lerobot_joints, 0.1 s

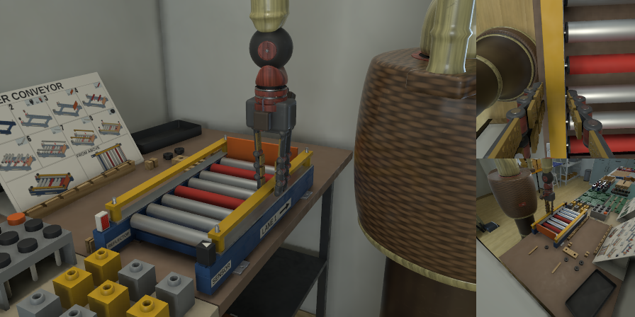R joints -37 22 50 109 -1 -2 -75, 305 208 106, 0 0 -100, 92 39 0, 32. Torso joints 413. Base. Camera -318 766 487, 74 -56 -36, -61 -79 -2
{"j1.pos": -37.0, "j2.pos": 22.2, "j3.pos": 50.1, "j4.pos": 109.2, "j5.pos": -1.2, "j6.pos": -1.5, "j7.pos": -75.1, "grip.pos": 24, "t1.pos": 412.5, "forward.pos": 0.0, "left.pos": 0.0, "turn_left.pos": 0.0}

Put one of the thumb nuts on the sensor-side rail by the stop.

{"j1.pos": -37.0, "j2.pos": 19.7, "j3.pos": 48.8, "j4.pos": 111.4, "j5.pos": -1.3, "j6.pos": 0.2, "j7.pos": -75.0, "grip.pos": 29, "t1.pos": 412.6, "forward.pos": 0.1, "left.pos": 0.1, "turn_left.pos": 0.0}
